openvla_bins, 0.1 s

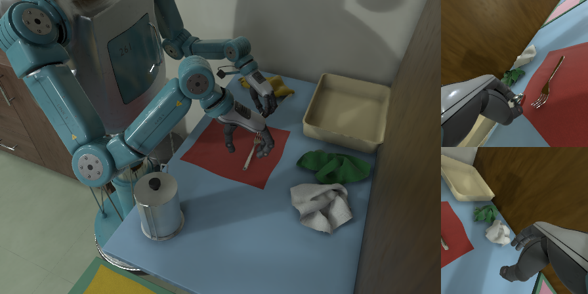R 59 4 784, 0 72 70, 99 8 -8, 49, tips 15 15 124, 21 79 125, 4 79 125. L 145 -119 1143, 16 77 62, -67 -37 64, 0, tips 17 -42 121, 20 -56 124, 4 -57 124. Base. Camera 1582, 0 -72 -70

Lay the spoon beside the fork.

128 128 128 128 128 128 130 128 128 128 128 128 128 128 128 128 123 135 120 125 126 121 0 128 128 128 128 128 128 128 128 128 128 128 128
